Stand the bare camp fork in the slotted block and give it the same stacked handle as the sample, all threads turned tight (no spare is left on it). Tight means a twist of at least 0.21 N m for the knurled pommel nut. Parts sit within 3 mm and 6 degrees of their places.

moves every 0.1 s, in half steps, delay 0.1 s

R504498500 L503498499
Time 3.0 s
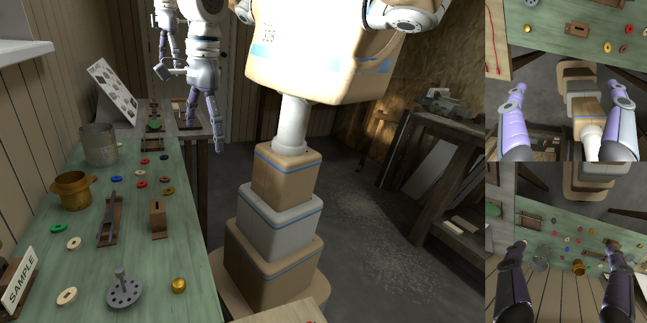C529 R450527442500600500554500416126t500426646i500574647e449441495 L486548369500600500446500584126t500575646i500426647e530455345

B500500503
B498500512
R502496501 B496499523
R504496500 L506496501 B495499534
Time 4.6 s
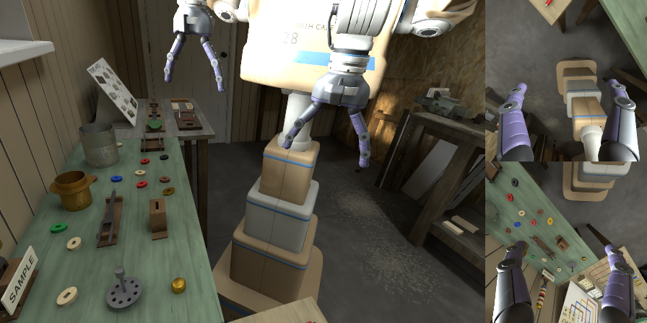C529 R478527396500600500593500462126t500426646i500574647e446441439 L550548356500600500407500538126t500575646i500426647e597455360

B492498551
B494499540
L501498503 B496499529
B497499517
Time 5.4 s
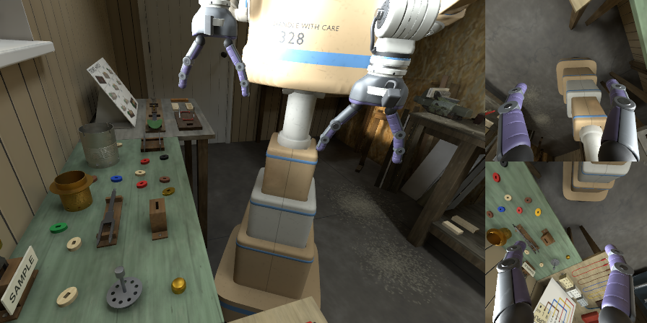C529 R489527387500600500597500477126t500426646i500574647e452441423 L566548360500600500403500522126t500575646i500426647e614455373

hold
R502500504e499512495 L502500504
R502512504e492540486 L502512504e500524496
R502528501e487572479 L502528501e501548494
R502542501e488588477 L502542501e502562492
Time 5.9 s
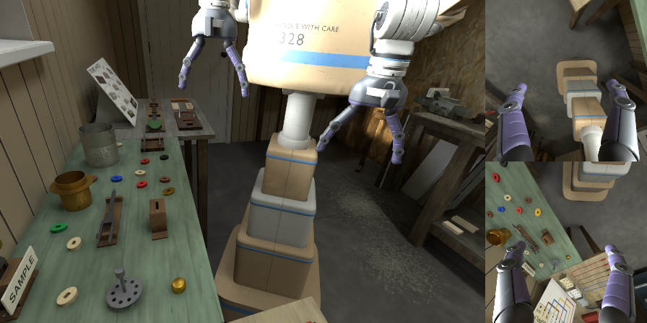C529 R489529388500600500597500477126t500426646i500574647e450445423 L566549360500600500403500523126t500575646i500426647e614457373

R501550503e493578484 L502550501e500566493
R502544504e500556493 L502544501e499560495
R502544504e503550495 L502544504e500560496
R503536502e502544497 L502536504e500556496
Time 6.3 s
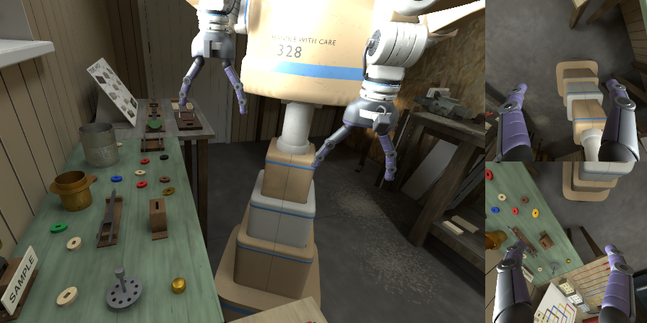C529 R489539387500600500597500477126t500426646i500574647e448460420 L566559359500600500403500522126t500575646i500426647e615470371

R503524502e503534499 L502524504e500548496
Le499528497
hold
hold
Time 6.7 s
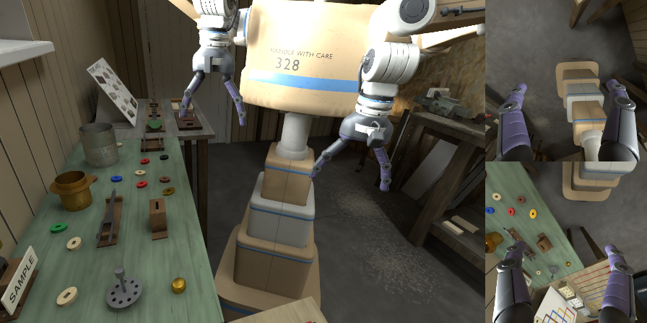C529 R489544387500600500597500477126t500426646i500574647e448467420 L566565360500600500403500523126t500575646i500426647e616479370

hold
hold
R490506497505512499500t500509500i500491500e503500499
R481512494514524496500t500512500i500488500e505498499
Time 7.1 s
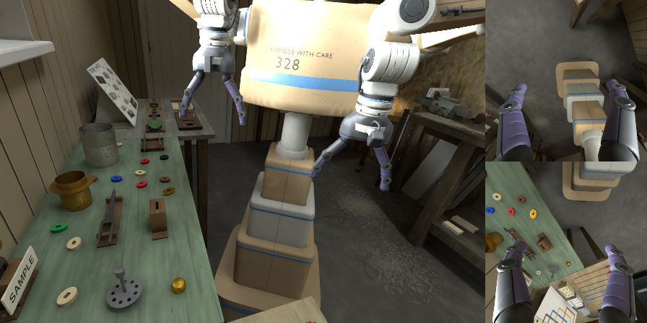C529 R489544387500600500597500477126t500426646i500573647e448467420 L566565360500600500403500523126t500575646i500426647e616479370

R475516491517530494500t500511500i500489500e505496499
R474518490517532494500t500508499i500490499e506496497
R469520489516534493500t500506500i500489500e506496497
R469520489517534491500t500505500i500489500e505502496
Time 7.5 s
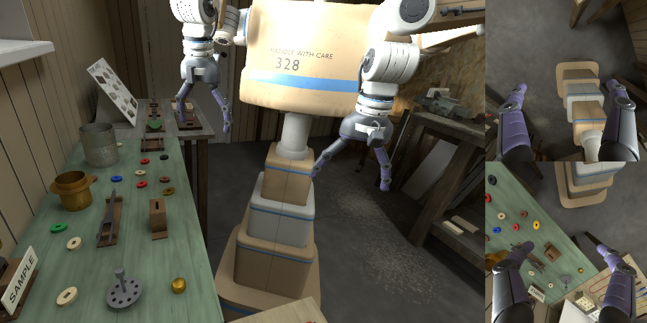C529 R483549385506599513589500455101t500441646i500558647e449466420 L566565360500600500403500523126t500575646i500426647e616479370

R471520490515534490500t500506500i500488500e500514493
R471522490513534489500t500507500i500489500
R470522492514534487500t500508500i500489500
R470522492514534487500t500508500i500488500
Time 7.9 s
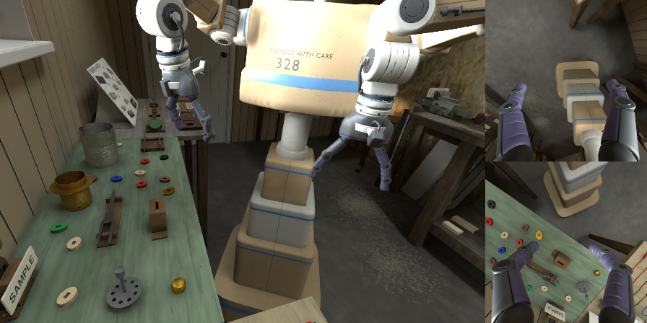C529 R478553383516597520578500437082t500447646i500546647e448468419 L566565360500600500403500523126t500575646i500426647e616479370

R470520492512532486500t500508500i500488500
R470520492511532485500t500508500i500489500
R469522494511534485500t500508500i500495500
R469522494508536486500t500511500i500496500
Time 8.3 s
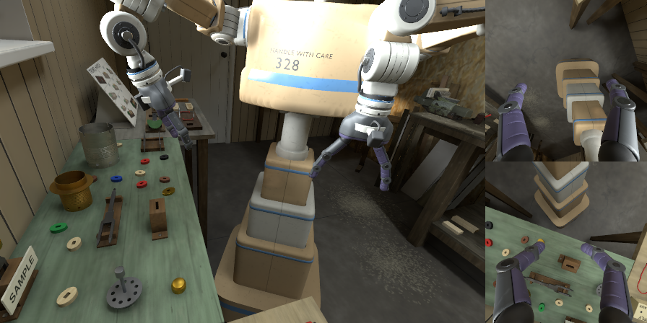C529 R470558380534591524557500418056t500458646i500531647e446475418 L566565360500600500403500523126t500575646i500426647e616479370

R469522494508536486500t500512500
R471522495505534487500t500505499i500488497
R471524495503536486500t500504500i500499500
R471524495502536488500
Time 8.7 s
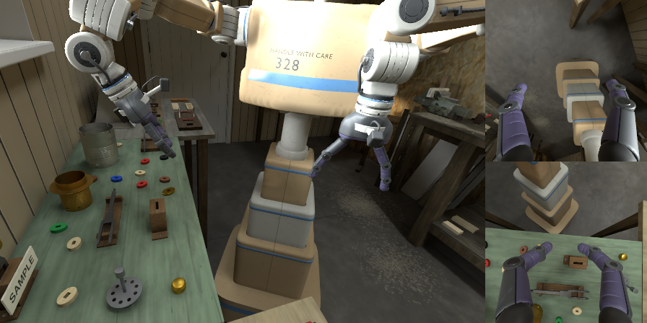C529 R464563378549586518534500406038t500469646i500524646e442483418 L566565360500600500403500523126t500575646i500426647e616479370

R469524494502538489500
R469522494502538489500i500502500
R470522496501538491500
R471522495500538493500
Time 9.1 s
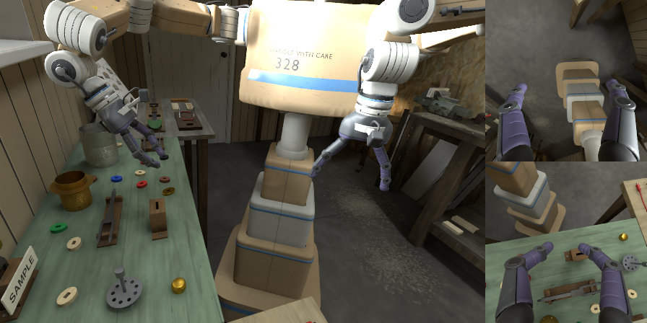C529 R457569376559580504507500400040t500471646i500528647e436491423 L566565360500600500403500523126t500575646i500426647e616479370

R471522495500538493500
R471524495499538495500
R472524496498538496500
R472522496498540496500
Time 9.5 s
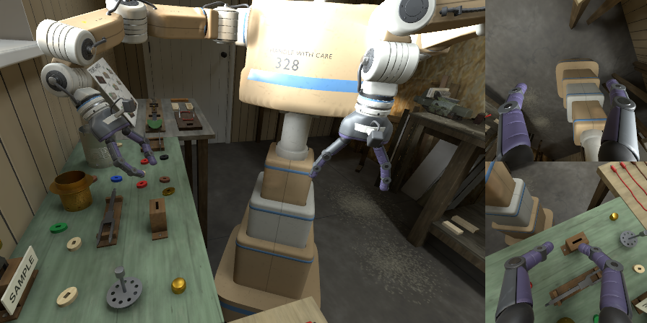C529 R450575374562578488479501402040t500471646i500528646e430498430 L566565360500600500403500523126t500575646i500426647e616479370

R471522495498540499500
R471522495498540499500
R471522495498540499500
R471522495499540502500
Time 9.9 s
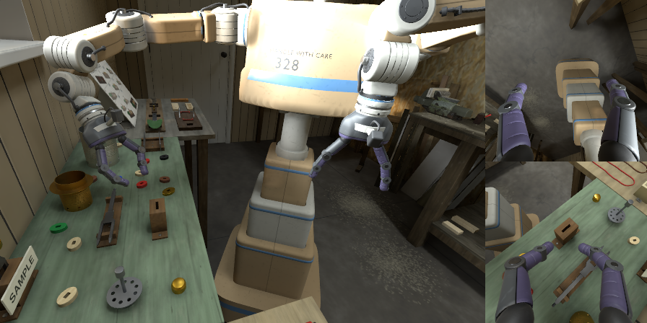C529 R443580372557577470452501412040t500471646i500528646e424505441 L566565360500600500403500523126t500575646i500426647e616479370

R472522493499540502500
R472524493499540502500
R473524494497538501500
R476526493498540499500
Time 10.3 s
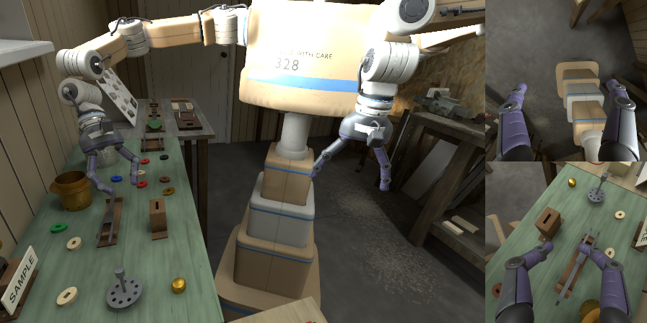C529 R436586369545577455429500429040t500471646i500528646e421510450 L566565360500600500403500523126t500575646i500426647e616479370

R476530493498540499500e497514521
R476532493499538502500
R478534494499538502500
R481538496499538502500
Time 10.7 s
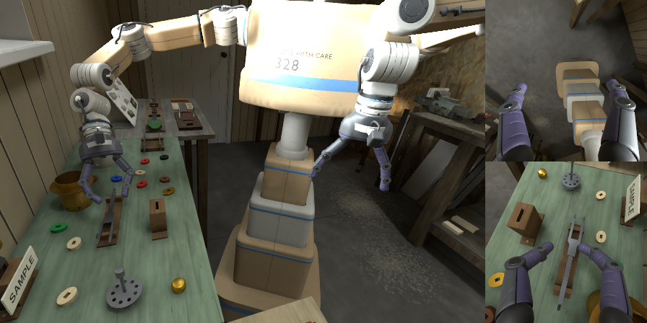C529 R431592367533577445414500449040t500471646i500528646e421513456 L566565360500600500403500523126t500575646i500426647e616479370

R489534498499526502500
R496524500499514502500
R500512500500506500500
hold
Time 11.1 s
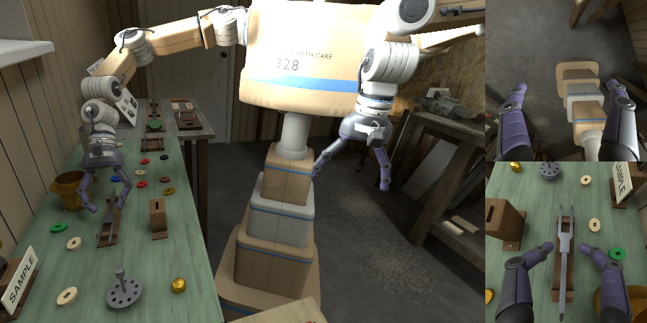C529 R427600366521577439405500467040t500471646i500528646e421517457 L566565360500600500403500523126t500575646i500426647e616479370

hold
R502496504
hold
hold
hold
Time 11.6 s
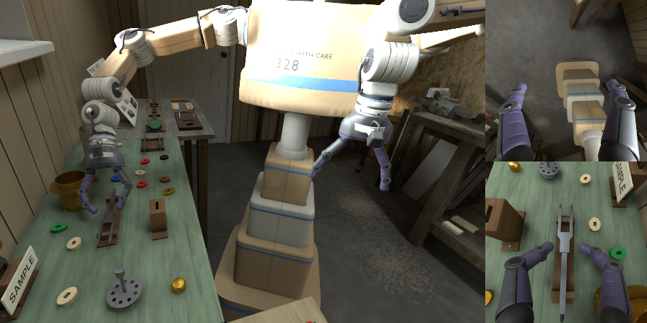C529 R427600366521577439405500468040t500471646i500528646e421517457 L566565360500600500403500523126t500575646i500426647e616479370

hold
hold
R506492501
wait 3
R503506502t500506500i500495500
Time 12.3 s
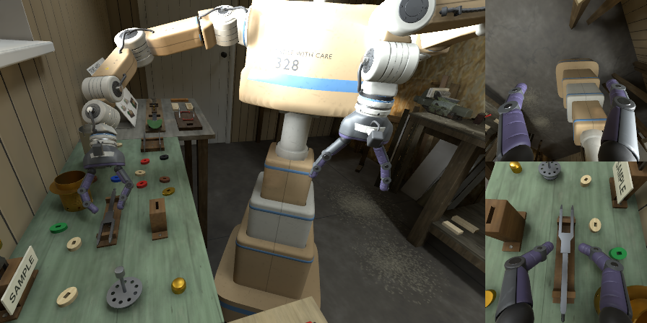C529 R427600366521577439405500468040t500471646i500528646e421517457 L566565360500600500403500523126t500575646i500426647e616479370

R504514500
R506520501t500506500i500495500
R503518502t500506500i500495500
R503510502t500506500i500495500
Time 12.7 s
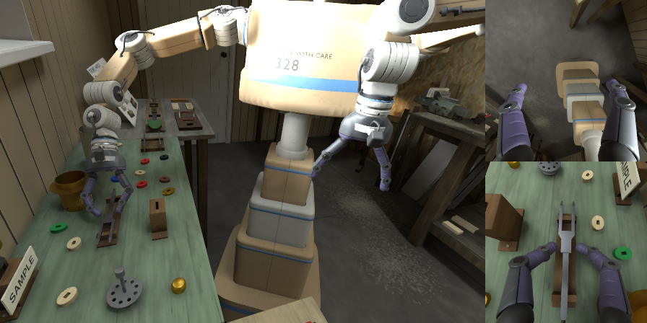C529 R428603366521577440405500468029t500478646i500523646e422519456 L566565360500600500403500523126t500575646i500426647e616479370

Rt500506500i500495500
Rt500506500i500495500
R503496502t500505500i500495500
Rt500501500i500495500
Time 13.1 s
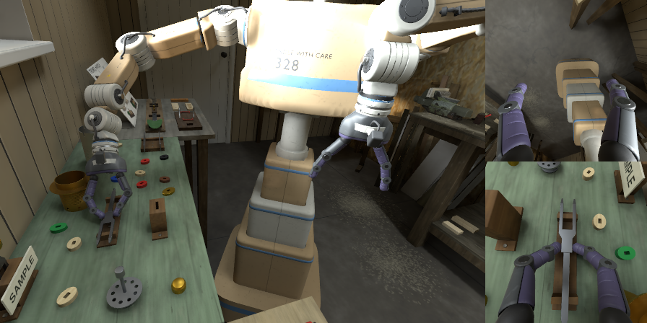C529 R428604366521577439405500468016t500485647i500517647e422520456 L566565360500600500403500523126t500575646i500426647e616479370

Rt500506497i500492497
Rt500516493i500478490
Rt500525487i500467481
Rt500526485i500464478
Rt500526485
R502492501t500525486i500463478
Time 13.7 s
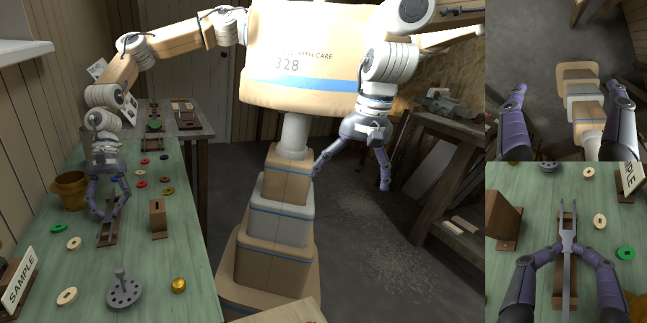C529 R428605366521577439405500468011t500488645i500516646e422520456 L566565360500600500403500523126t500575646i500426647e616479370

R502478501503496502500
R504460500507490504500
R508446498513484505500
R511440497518478508500
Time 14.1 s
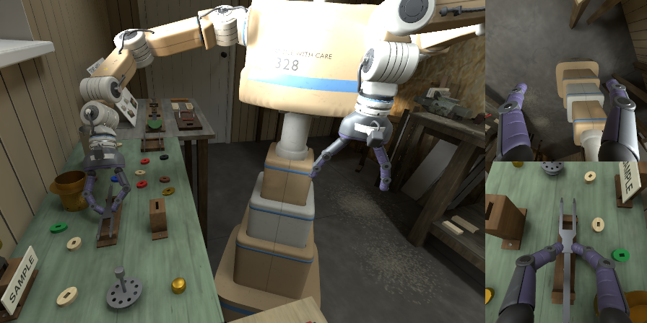C529 R428601366522579442406500465011t500488645i500516646e422517455 L566565360500600500403500523126t500575646i500426647e616479370

R514446496522474510500
R516454496523472513500
R519462495523470513500
R521462496522470515500
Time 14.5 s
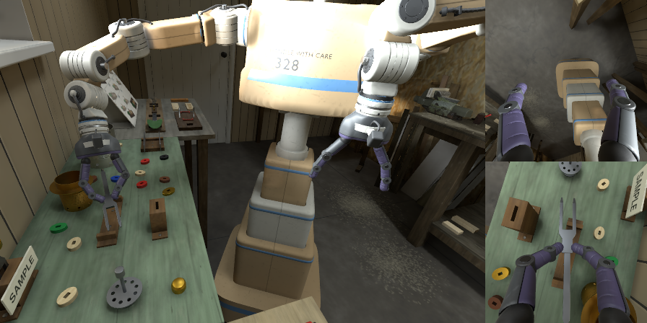C529 R430591366525587458414500449011t500488645i500516646e423510447 L566565360500600500403500523126t500575646i500426647e616479370

R523462497522472515500
R523462497522472517500
R523464497520472518500
R523464497519470520500
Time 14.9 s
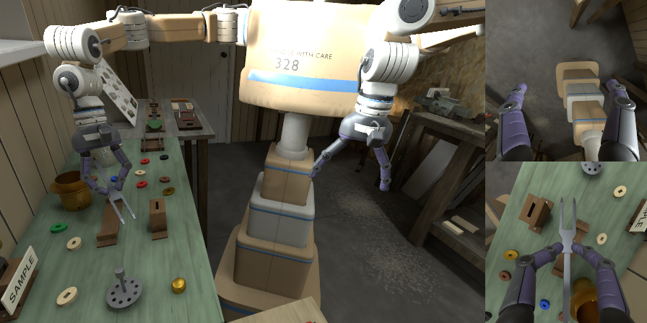C529 R434584365521595479429500430011t500488645i500516646e429504433 L566565360500600500403500523126t500575646i500426647e616479370

R522466499518472522500e550458437
R522464499518472522500e552454442
R523464500515472522500e553456447
R522466501514472524500e552464454 L503498502
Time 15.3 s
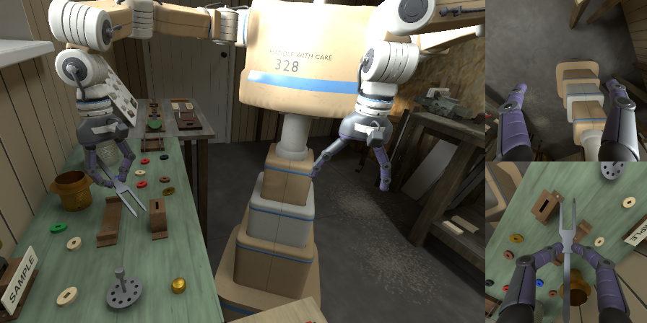C529 R438578364509599494445500417011t500488645i500516646e437495421 L566565360500600500403500523126t500575646i500426647e616480370

R523466500512472523500e554462457
R522476501512472523500e551472463
R523474500509472524500e551470467
R525476501508472526500e548470472
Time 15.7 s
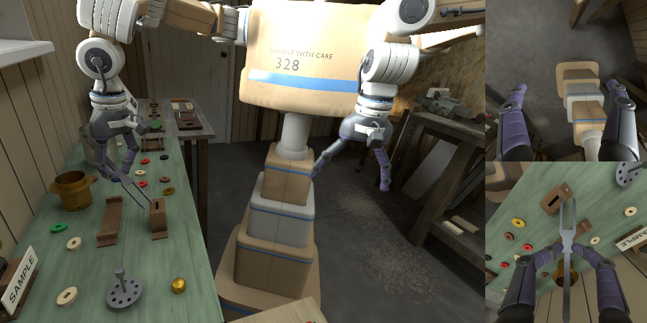C529 R441572364495600502460500408011t500488645i500516646e446487414 L566565360500600500403500523126t500575646i500426647e616479370

R526478503508472526500e546476476
R526482503507472525500e545480477
R524486502505472524500e543480481
R524488502504472525500
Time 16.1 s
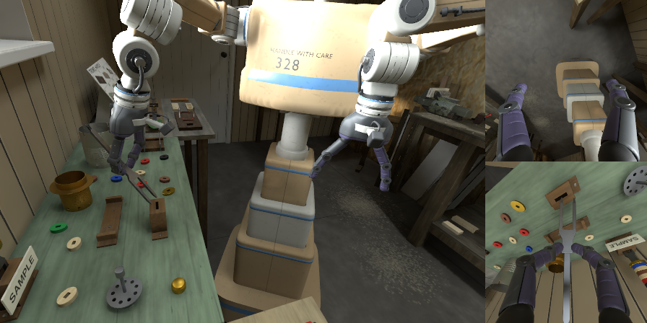C529 R445568364474596504483500401011t500488645i500516646e454481410 L566565360500600500403500523126t500575646i500426647e616479370

R526490503502474524500
R528494504501472526500
R526496503499472525500
R526496503499472525500e543492485
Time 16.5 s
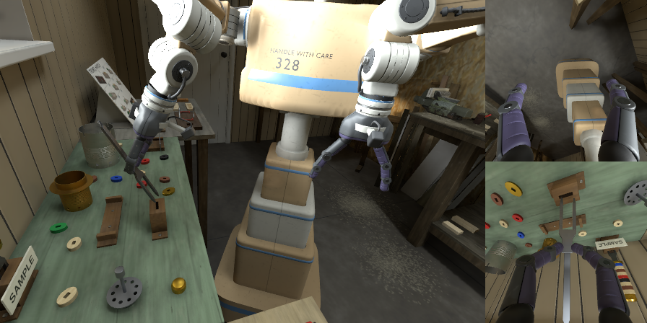C529 R450567363456590498504500400011t500488645i500516646e461478407 L566565360500600500403500523126t500575646i500426647e616479370

R525496505497472526500e547488486
R525498505495474525500e545494486
R522506506494474522500e538510485
R520512505495476520500e536516486
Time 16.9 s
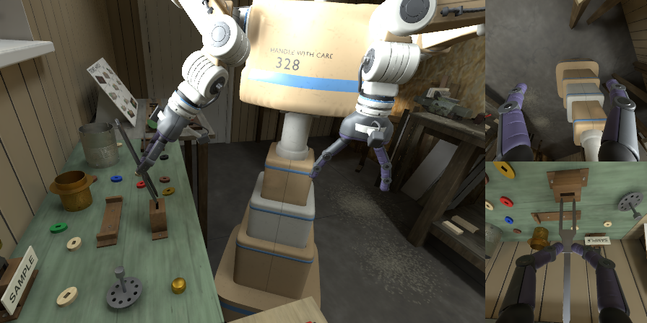C529 R454567363442580486524500403011t500488645i500516646e470476405 L566565360500600500403500523126t500575646i500426647e616479370

R511508504498486512500
hold
hold
hold
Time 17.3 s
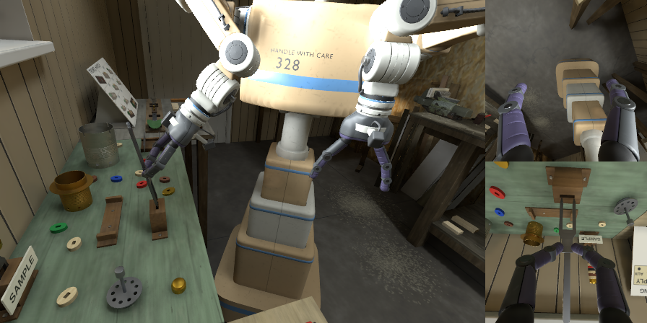C529 R456569363438575479532500405011t500488645i500516646e474478403 L566565360500600500403500523126t500575646i500426647e616479370

hold
hold
R500498504t500524487i500463477
hold
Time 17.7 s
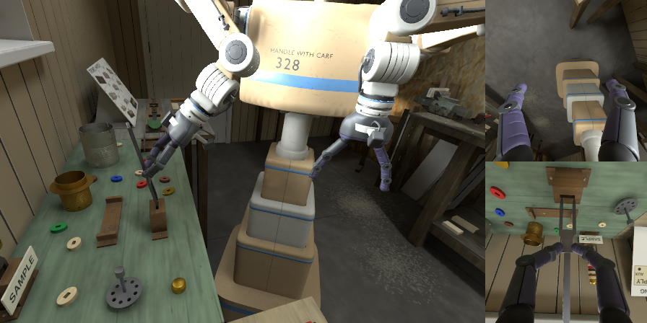C529 R456569363438576479532500405011t500488645i500516646e474478403 L566565360500600500403500523126t500575646i500426647e616479370

hold
hold
R501496503
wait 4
R500498504497500501500
R499502506495498501500
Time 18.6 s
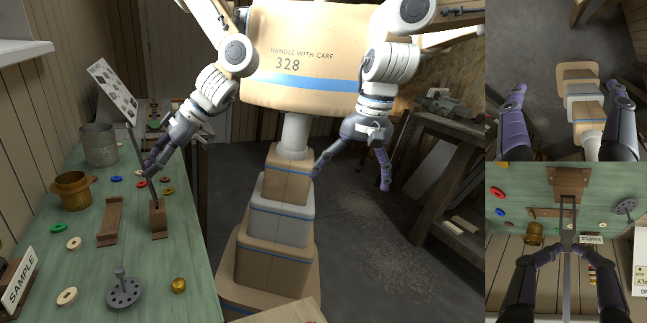C529 R456569364438576479532500405011t500488645i500515646e474478403 L566565360500600500403500523126t500575646i500426647e616479370

R500504507
R501506505
R502506504
R503506502
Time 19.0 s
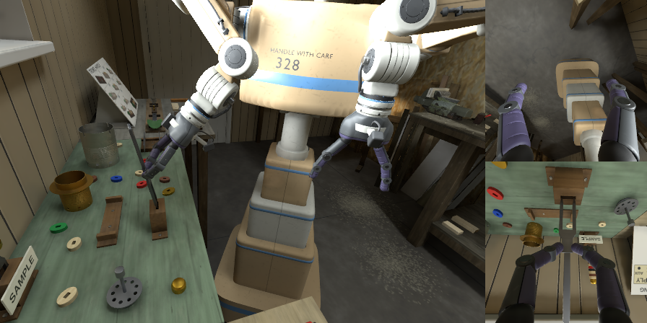C529 R456570364438575477533498406011t500488645i500515646e474479403 L566565360500600500403500523126t500575646i500426647e616479370

R503508502
R502508504
R502506504
R502506504
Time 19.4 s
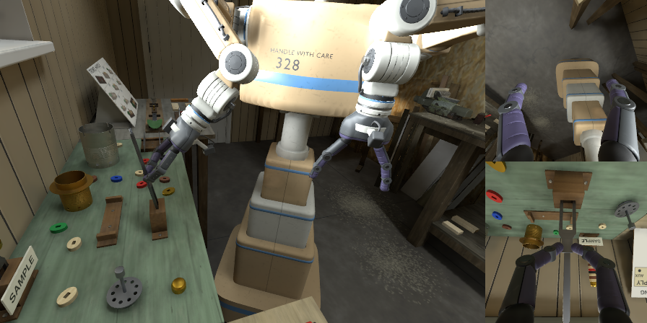C529 R456573364438575477533499406011t500488645i500515646e474481402 L566565360500600500403500523126t500575646i500426647e616479370

R502504504
hold
R502500504
hold
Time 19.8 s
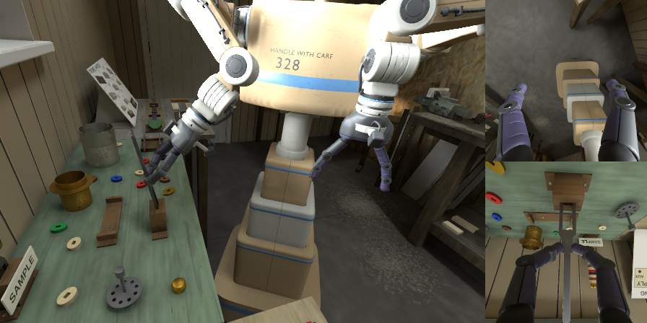C529 R456574364438575477533498406011t500488645i500516646e474481402 L566565360500600500403500523126t500575646i500426647e616479370

R501496503
hold
hold
hold
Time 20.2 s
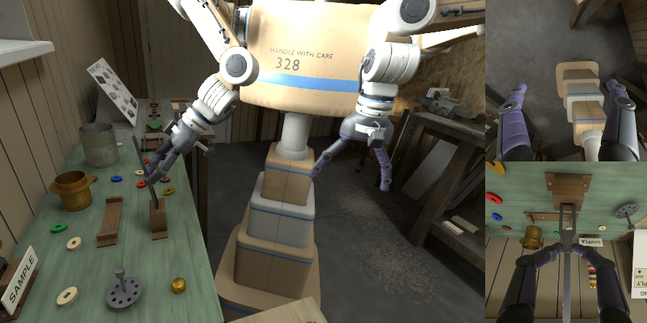C529 R456574364438575477533498406011t500488645i500515646e474481402 L566565360500600500403500523126t500575646i500426647e616479370

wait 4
R502496501
R503498502
R502502504
R502502504
